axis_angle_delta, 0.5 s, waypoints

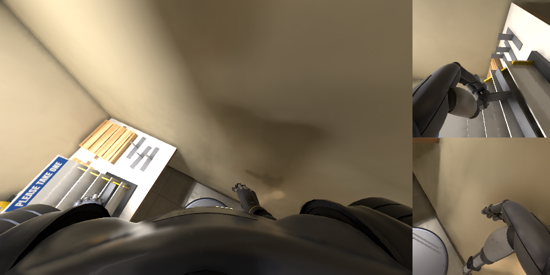R 174 -142 899, -6 11 -99, 100 8 -5, 96, tips 15 -12 123, 21 106 124, 4 106 125, -13 107 122, -28 104 102. L 176 453 979, 44 59 -68, -87 46 -17, 0, tips 14 -39 123, 23 -53 125, 6 -53 125, -10 -43 56, -22 -42 51. Base. Camera 117 -1 1585, 50 -1 -87, -2 -100 0

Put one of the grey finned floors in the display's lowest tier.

right position: 0.0 0.0 0.0; index: 0.0 0.0 0.0; ring: 0.0 0.0 0.0
left position: 0.3 -0.2 -2.7; rotation: 0.30 0.95 -0.01 3.2; thumb: 0.0 -1.1 -0.4; index: -0.1 0.6 -0.2; middle: 0.0 0.5 -0.3; ring: 0.0 0.0 0.0; little: 0.0 0.0 0.0
base: 0.0 0.0 0.0
